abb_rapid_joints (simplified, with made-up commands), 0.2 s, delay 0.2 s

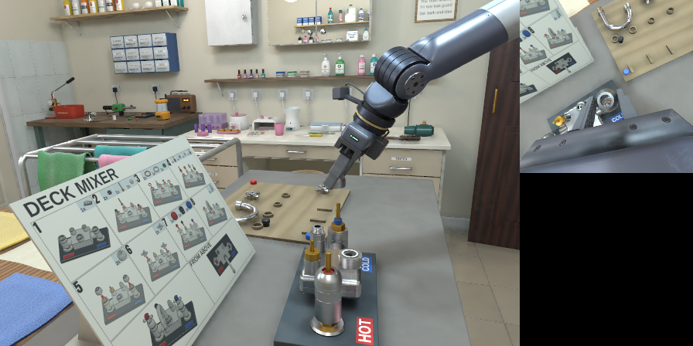R joints -28 33 81 -27 46 56, 581 197 190, 49 -11 -86, -21 -98 0, 40. Torso joints 529. Base. Camera 473 920 416, 33 -90 -28, -94 -33 -4
MoveAbsJ [-28.1,32.7,81.2,-27.1,45.5,55.7], v10, fine, tool0;
g_MoveTo 39.9;
Set_torso [528.9];
Set_base [0.0,0.0,0.0];

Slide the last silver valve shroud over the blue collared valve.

MoveAbsJ [-30.3,34.1,82.9,-29.1,43.6,60.0], v50, fine, tool0;
g_MoveTo 34.2;
Set_base [0.0,0.2,0.0];
